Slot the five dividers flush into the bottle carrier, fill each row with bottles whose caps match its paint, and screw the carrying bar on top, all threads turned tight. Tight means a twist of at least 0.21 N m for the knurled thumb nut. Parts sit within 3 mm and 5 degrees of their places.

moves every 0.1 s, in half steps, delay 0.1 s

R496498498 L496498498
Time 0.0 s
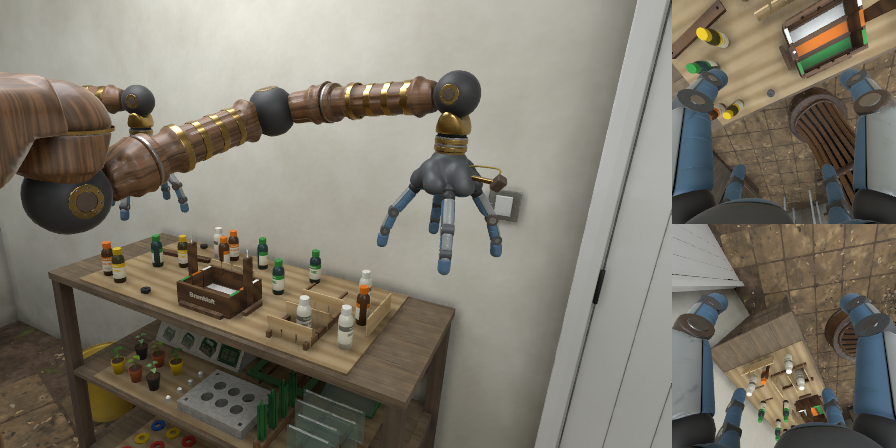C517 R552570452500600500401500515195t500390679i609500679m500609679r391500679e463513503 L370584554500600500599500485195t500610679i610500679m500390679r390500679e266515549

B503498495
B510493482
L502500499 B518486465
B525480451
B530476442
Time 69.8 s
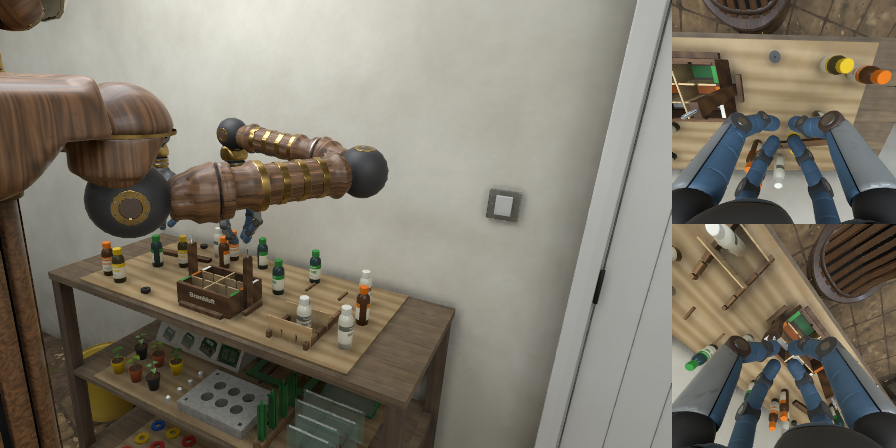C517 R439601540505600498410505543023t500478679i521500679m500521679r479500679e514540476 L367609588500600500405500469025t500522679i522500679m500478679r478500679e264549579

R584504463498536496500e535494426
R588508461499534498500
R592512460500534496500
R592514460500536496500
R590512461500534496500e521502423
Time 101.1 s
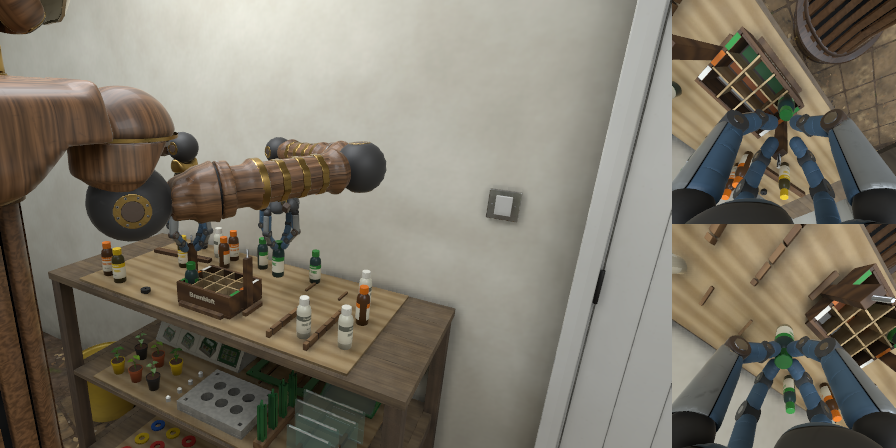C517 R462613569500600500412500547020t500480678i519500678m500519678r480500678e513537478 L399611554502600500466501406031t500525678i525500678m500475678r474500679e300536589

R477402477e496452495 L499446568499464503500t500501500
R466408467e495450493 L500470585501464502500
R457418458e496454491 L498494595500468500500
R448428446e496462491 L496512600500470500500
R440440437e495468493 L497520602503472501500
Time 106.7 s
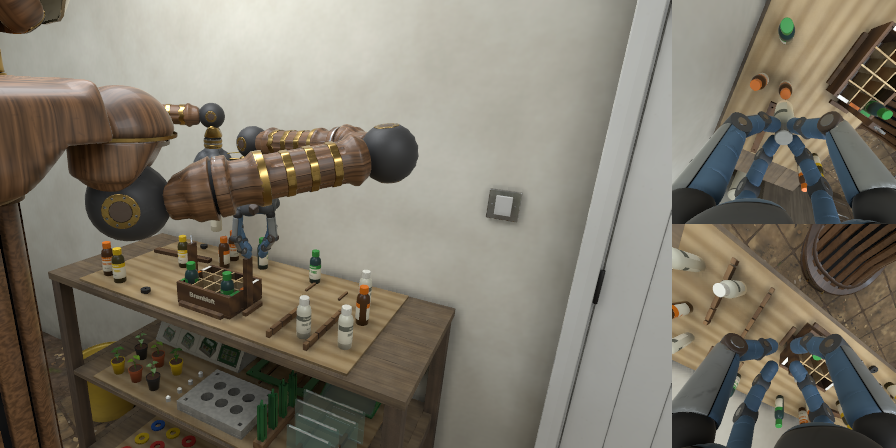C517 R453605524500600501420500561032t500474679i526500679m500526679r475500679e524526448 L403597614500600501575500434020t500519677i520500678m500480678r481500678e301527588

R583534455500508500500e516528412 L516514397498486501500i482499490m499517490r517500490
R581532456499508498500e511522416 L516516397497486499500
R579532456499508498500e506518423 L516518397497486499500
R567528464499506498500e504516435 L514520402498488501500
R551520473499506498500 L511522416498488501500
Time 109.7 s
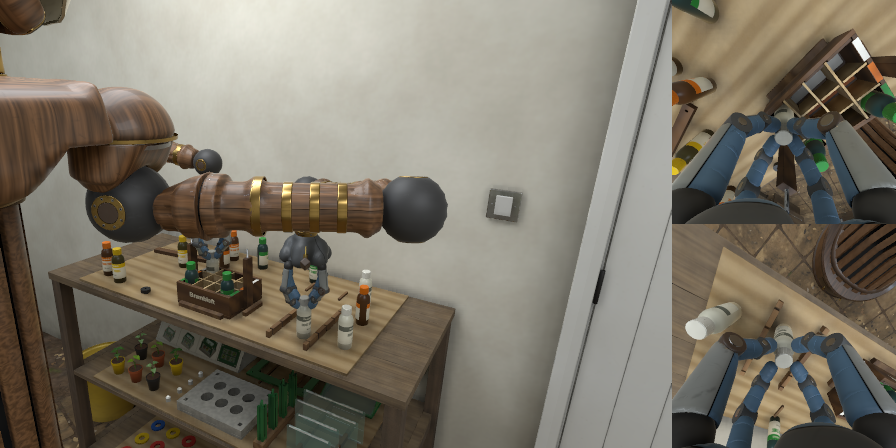C517 R485631508500600500427500568036t500473679i528500679m500528679r473500679e529542415 L410628572500600501589500454020t500519677i520500677m500480678r481500678e308539590

hold
Li482498490m498517490r517501491
hold
hold
hold
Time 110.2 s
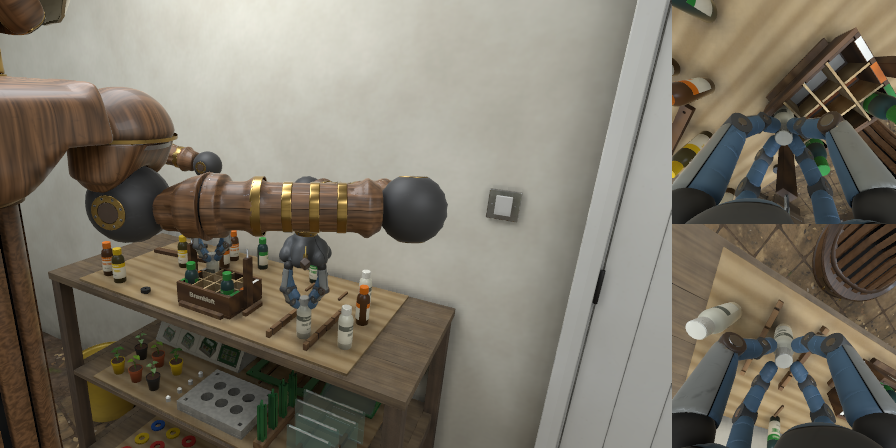C517 R485631508500600500427500568036t500473679i528500679m500528679r473500679e529542415 L410629572500600501589500454020t500519677i520500677m499480678r480501678e308540590

L497496499
L499496498m500517490r518499490
hold
L497498499
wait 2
Rt500506500i495500500m500494500r505500500 Lt500495497i491500495m500509495r509499495
Rt500512500i489500500m500488500r511500500 Lt500501500i499500500m500501500r501500500
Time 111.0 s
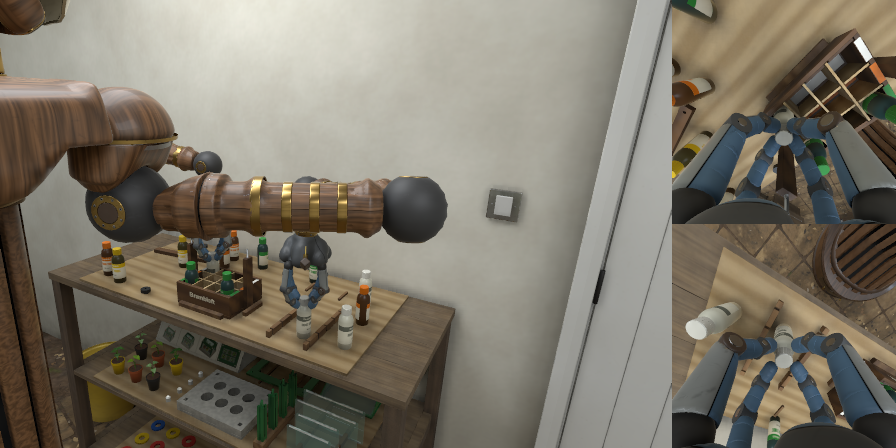C517 R485631508500600500427500568036t500473679i528500679m500528679r473500679e529542415 L410629572500600501589500454020t500519677i519499677m499480678r480501678e308540590

Rt500511500i488500500m500488500r512500500 Li501500500m500499500r499500500
Rt500504498i494500498m500493497r506500498 Lt500501500i501500500m500499500r499500500
Rt500508494i489500493m500487492r511500493 Lt500502499i502500499m500498499r498500499
Rt500513491i482500488m500480487r518500488
Rt500514491i482500488m500480487r519500488 Lt500501500
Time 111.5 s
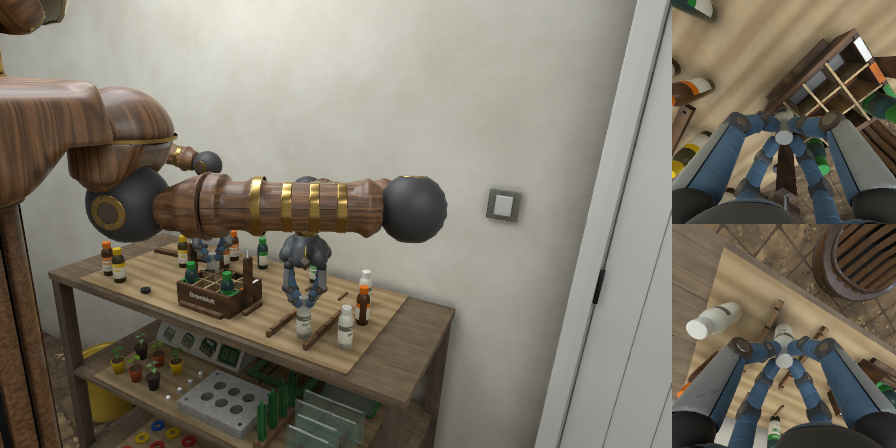C517 R485631508500600500427500568021t500480679i520500679m500520680r480500679e529542415 L410628572500600501589500453025t500522677i522500678m499478678r478501679e308540590

Rt500513492i482500489 Lt500499500
R497488499r517500490 L497490499t500499500
R497472499t500513493i483501490m499481489 L497472499
R497454499 L499458503500502500500
R497434497 L503452507500506500500t500501500r499500500
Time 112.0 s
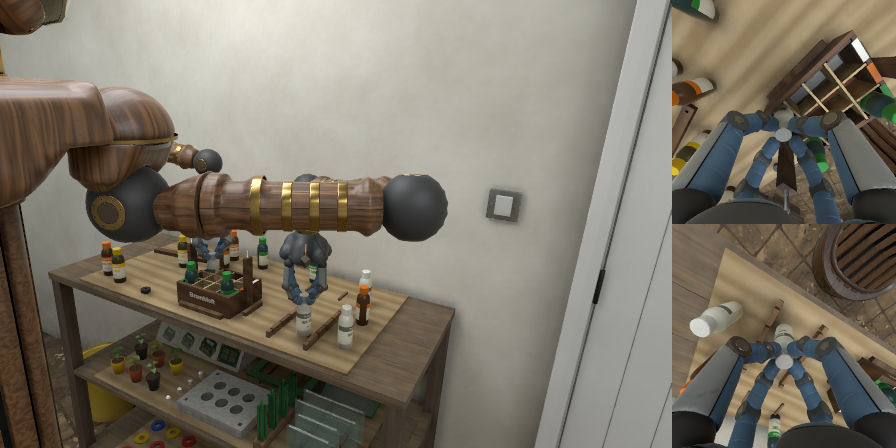C517 R485629508500600500427500568019t500481678i520500678m500520678r481500678e529541414 L410627572500600501589500453026t500522677i523500677m499477677r477501678e308538590

R496418500e495452504 L513462520500508500500t500502501i502500501m501499501r498499501
R493408505e495446509 L526476539500508500500t500503501m501498501
R490402511e493444514 L538490557500510500500t500502501
R481402517e492446526 L546498569500510500500t500502501i502500501
R472406525e491452539 L551500576500510500500t500501501r499500500
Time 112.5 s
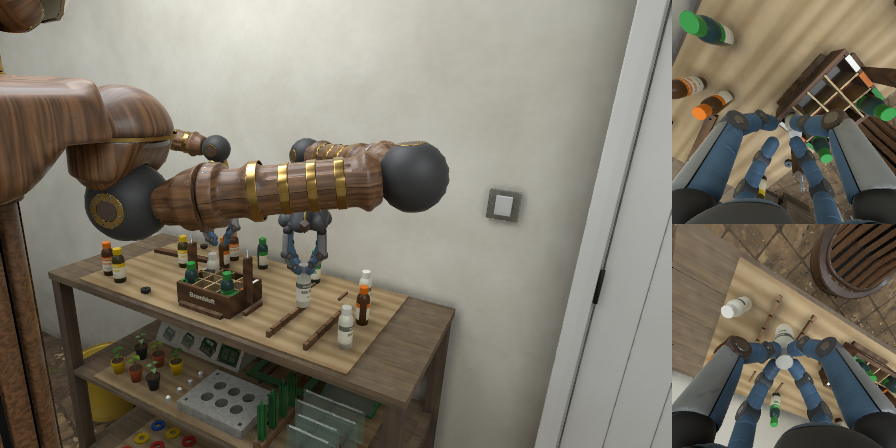C517 R484606509500600500427500568019t500481678i520500678m500520678r481500678e528527414 L416617580500600501585500447030t500525678i524500678m500475678r475500679e313534589

R463414536e491456554 L552500578500512500500
R454424544e489458568 L554502577502512499500
R446432552e485460581 L554502577502512499500
R439444560e482466589 L550500574502512499500
R435458566e477472597 L548500570504510498500
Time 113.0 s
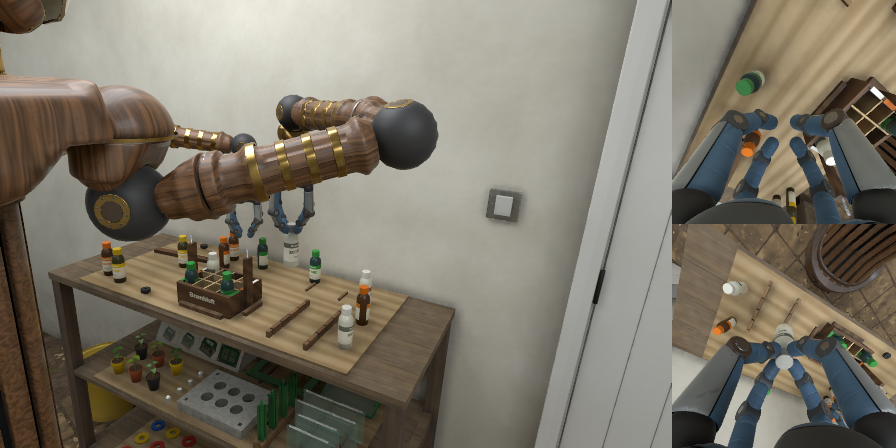C517 R474583520500600500427500568019t500481678i520500678m500520678r481500678e524513428 L432618602499600499578500438031t500526679i526500679m500475678r474500679e329538588

R431470567e475480598 L542500560504508498500
R429478568e472488600 L531500545504508498500
R429490568e467492600 L517500528
R429502568e463498599 L505498511
R431518566e465512594 L498498501502500499500
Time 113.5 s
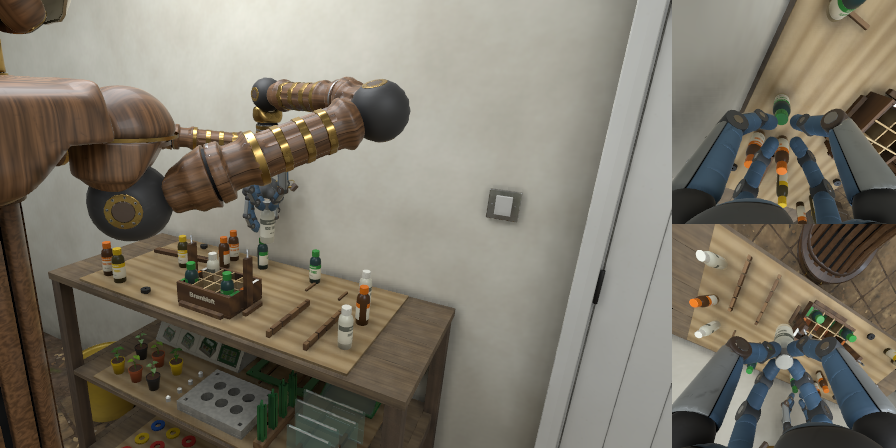C517 R456576539500600499427500568019t500481678i520500678m500520678r481500678e516507455 L442619617499600499573500432031t500526679i526500679m500475678r474500679e343540585

R437540560m498481489r518499490e468526586 L497498497
R452564550e477536571
R467582534e487546554
R478588519e494552540
R489590505e501556526
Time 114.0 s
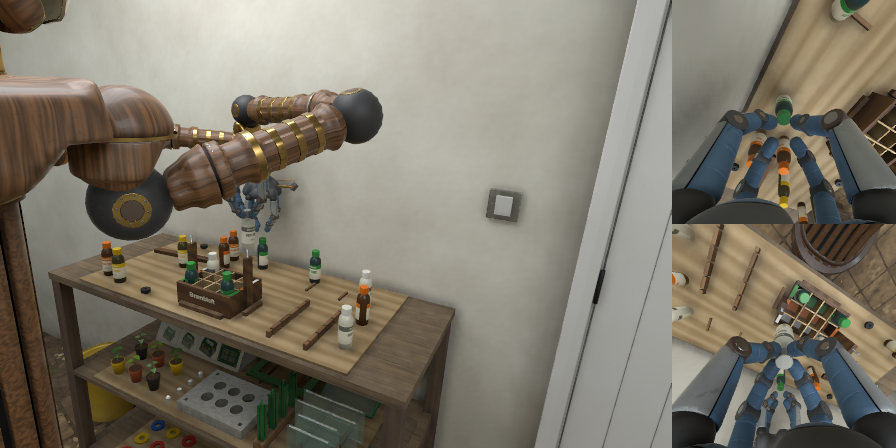C517 R441587554500600499427501568019t500481678i520500678m500520678r481499678e509513476 L442618618500600500573500432031t500526679i526500679m500475678r474500679e343540585

R496578500e505550515
R499560498e504538509
R499536498
R498514496
hold
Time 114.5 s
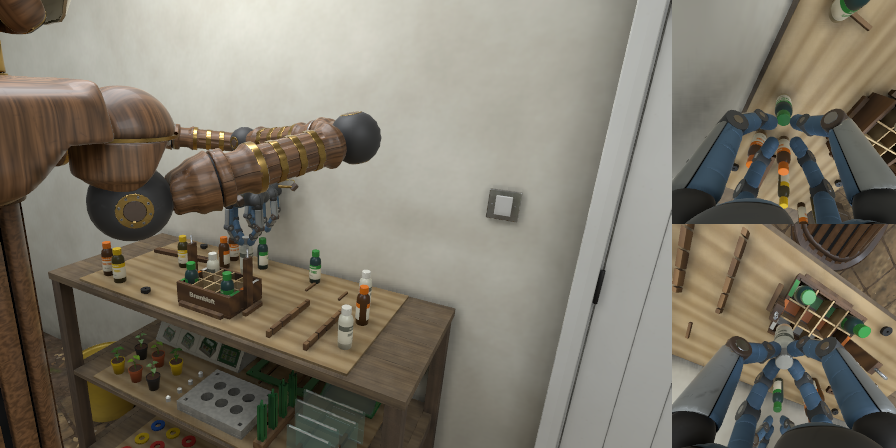C517 R439609556500600500427500568019t500481678i520500678m500520678r481499678e509523480 L442618617499600500573500432031t500526679i526500679m500475678r474500679e343540585

hold
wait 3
R499498498 L499498498
hold
L498498496
hold
